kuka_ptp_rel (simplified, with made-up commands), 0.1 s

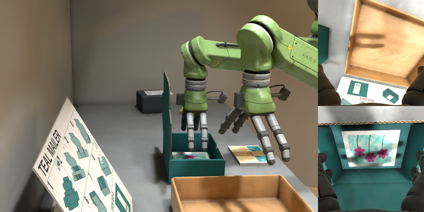R joints -20 1 78 19 41 -121 -26, 537 -32 90, 0 0 -100, 4 100 0, 126, tips 19 -89 137, 18 88 137, -18 89 137, -18 -89 137. L joints 9 -28 94 50 68 -157 -16, 458 257 165, 0 0 -100, -27 96 0, 126, tips 18 102 127, 18 -101 129, -18 -103 129, -18 102 129. Torso joints 713. Base. Camera 767 1185 517, -10 -96 -26, -99 10 2

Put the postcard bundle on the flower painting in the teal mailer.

R: PTP_REL {A1 -0.06, A2 -5.81, A3 4.54, A4 1.85, A5 0.52, A6 -0.87, A7 0.57}
R: SET_thumb({thumb_x 0.0, thumb_y -1.0, thumb_z -1.0})
R: SET_middle({middle_x 0.0, middle_y 1.0, middle_z -1.0})
R: SET_ring({ring_x 0.0, ring_y -1.0, ring_z -1.0})
L: PTP_REL {A1 -0.02, A2 -0.20, A3 0.16, A4 0.09, A5 0.03, A6 -0.04, A7 0.05}
